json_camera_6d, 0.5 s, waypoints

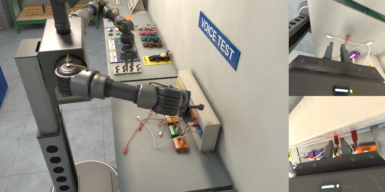R 256 118 1414, 41 41 82, 14 86 -50, 24. L -102 -186 1789, 5 95 30, 97 -11 21, 24. Base. Camera 1086, 0 -80 -60
{"right": {"position": [0.256, 0.118, 1.414], "rotation": [0.903, -0.317, -0.290, 0.141, 0.856, -0.498], "gripper": 0.024}, "left": {"position": [-0.102, -0.186, 1.789], "rotation": [-0.233, -0.277, 0.932, 0.971, -0.114, 0.209], "gripper": 0.024}, "base": [0.000, 0.000, 0.000]}

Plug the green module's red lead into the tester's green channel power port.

{"right": {"position": [0.225, 0.103, 1.379], "rotation": [0.926, -0.217, -0.309, 0.032, 0.861, -0.507], "gripper": 0.024}, "left": {"position": [-0.101, -0.186, 1.790], "rotation": [-0.233, -0.277, 0.932, 0.971, -0.113, 0.209], "gripper": 0.024}, "base": [0.000, 0.000, 0.000]}
